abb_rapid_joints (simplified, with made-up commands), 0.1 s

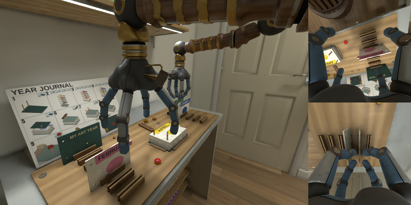R joints 20 19 -24 66 8 -83 47, 666 -281 938, 0 0 -100, 71 -71 0, 32, tips 0 -26 179, 26 0 179, 0 26 179, -26 0 179. L joints -14 -4 14 100 1 -96 -63, 506 250 988, 0 0 -100, -46 89 0, 178, tips 0 99 179, 99 0 179, 0 -98 179, -98 0 179. Torso joints 743. Base. Camera 249 504 1168, 59 -75 -30, -79 -61 -1
T_ROB_R: MoveAbsJ [20.2,19.2,-24.1,65.8,7.8,-83.4,46.8], v10, fine, tool0;
T_ROB_R: g_MoveTo 32.3;
T_ROB_R: Set_thumb [0.0,-26.0,179.0];
T_ROB_R: Set_index [25.8,0.0,178.8];
T_ROB_R: Set_middle [0.1,25.9,178.7];
T_ROB_R: Set_ring [-26.1,-0.2,178.6];
T_ROB_L: MoveAbsJ [-14.4,-4.5,14.5,100.2,1.0,-95.8,-62.8], v10, fine, tool0;
T_ROB_L: g_MoveTo 177.6;
T_ROB_L: Set_thumb [0.0,98.7,178.8];
T_ROB_L: Set_index [98.9,-0.2,178.7];
T_ROB_L: Set_middle [0.3,-98.5,179.2];
T_ROB_L: Set_ring [-97.9,-0.2,179.4];
Set_torso [742.9];
Set_base [0.0,0.0,0.0];

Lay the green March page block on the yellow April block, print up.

T_ROB_R: MoveAbsJ [19.6,19.8,-24.0,62.6,8.1,-80.9,46.9], v150, fine, tool0;
T_ROB_R: g_MoveTo 22.5;
T_ROB_R: Set_thumb [0.0,-21.0,179.0];
T_ROB_R: Set_index [20.7,0.0,178.8];
T_ROB_R: Set_middle [0.1,20.9,178.7];
T_ROB_R: Set_ring [-22.1,-0.2,178.6];
T_ROB_L: g_MoveTo 178.5;
T_ROB_L: Set_thumb [0.0,98.7,178.7];
T_ROB_L: Set_index [98.4,-0.2,179.5];
T_ROB_L: Set_middle [0.3,-98.9,179.1];
T_ROB_L: Set_ring [-98.3,-0.2,179.3];
Set_base [0.1,0.1,0.0];
